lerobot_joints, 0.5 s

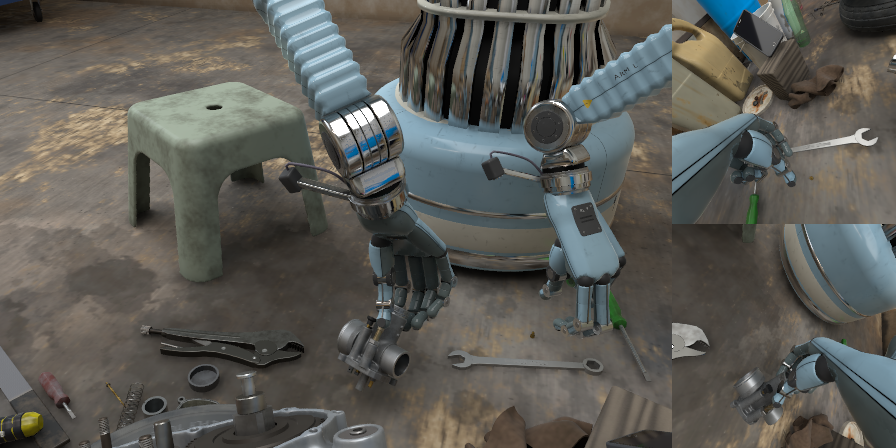R joints 63 29 -73 58 -109 46 49, 496 -73 111, 61 4 -79, -77 30 -57, 27, tips 17 71 126, 25 115 127, 7 114 127, -11 107 122, -28 110 106. L joints 55 27 -104 73 3 -68 153, 360 129 74, -28 -23 -93, -71 -60 37, 30, tips 16 -67 127, 25 -113 127, 7 -115 127, -9 -63 72, -20 -61 62. Torso joints 14. Camera 1048 31 581, -82 -26 -52, -30 95 0
{"right_j1.pos": 62.6, "right_j2.pos": 29.5, "right_j3.pos": -73.1, "right_j4.pos": 57.5, "right_j5.pos": -109.3, "right_j6.pos": 45.7, "right_j7.pos": 49.5, "right_grip.pos": 25, "right_thumb_x.pos": 16.7, "right_thumb_y.pos": 71.0, "right_thumb_z.pos": 126.1, "right_index_x.pos": 25.2, "right_index_y.pos": 115.5, "right_index_z.pos": 126.6, "right_middle_x.pos": 6.6, "right_middle_y.pos": 114.1, "right_middle_z.pos": 126.8, "right_ring_x.pos": -11.1, "right_ring_y.pos": 107.0, "right_ring_z.pos": 122.5, "right_little_x.pos": -28.0, "right_little_y.pos": 109.9, "right_little_z.pos": 106.1, "left_j1.pos": 55.3, "left_j2.pos": 27.5, "left_j3.pos": -103.6, "left_j4.pos": 72.8, "left_j5.pos": 3.4, "left_j6.pos": -68.0, "left_j7.pos": 152.6, "left_grip.pos": 28, "left_thumb_x.pos": 16.1, "left_thumb_y.pos": -67.5, "left_thumb_z.pos": 127.0, "left_index_x.pos": 25.3, "left_index_y.pos": -113.1, "left_index_z.pos": 127.2, "left_middle_x.pos": 6.5, "left_middle_y.pos": -115.5, "left_middle_z.pos": 127.4, "left_ring_x.pos": -9.5, "left_ring_y.pos": -63.0, "left_ring_z.pos": 71.8, "left_little_x.pos": -20.4, "left_little_y.pos": -60.8, "left_little_z.pos": 62.3, "t1.pos": 14.0}

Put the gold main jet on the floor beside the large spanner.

{"right_j1.pos": 62.3, "right_j2.pos": 24.9, "right_j3.pos": -72.6, "right_j4.pos": 48.4, "right_j5.pos": -107.0, "right_j6.pos": 43.8, "right_j7.pos": 43.7, "right_grip.pos": 12, "right_thumb_x.pos": 17.5, "right_thumb_y.pos": 84.4, "right_thumb_z.pos": 123.0, "right_index_x.pos": 23.8, "right_index_y.pos": 98.3, "right_index_z.pos": 123.4, "right_middle_x.pos": 6.2, "right_middle_y.pos": 103.4, "right_middle_z.pos": 123.7, "right_ring_x.pos": -11.1, "right_ring_y.pos": 107.6, "right_ring_z.pos": 122.4, "right_little_x.pos": -27.9, "right_little_y.pos": 109.8, "right_little_z.pos": 106.1, "left_j1.pos": 60.3, "left_j2.pos": 42.3, "left_j3.pos": -104.0, "left_j4.pos": 100.1, "left_j5.pos": 4.6, "left_j6.pos": -79.6, "left_j7.pos": 152.1, "left_grip.pos": 25, "left_thumb_x.pos": 16.5, "left_thumb_y.pos": -67.4, "left_thumb_z.pos": 126.5, "left_index_x.pos": 25.6, "left_index_y.pos": -110.1, "left_index_z.pos": 127.2, "left_middle_x.pos": 6.6, "left_middle_y.pos": -110.8, "left_middle_z.pos": 127.4, "left_ring_x.pos": -9.6, "left_ring_y.pos": -63.1, "left_ring_z.pos": 71.1, "left_little_x.pos": -19.7, "left_little_y.pos": -61.0, "left_little_z.pos": 63.0, "t1.pos": 14.1}
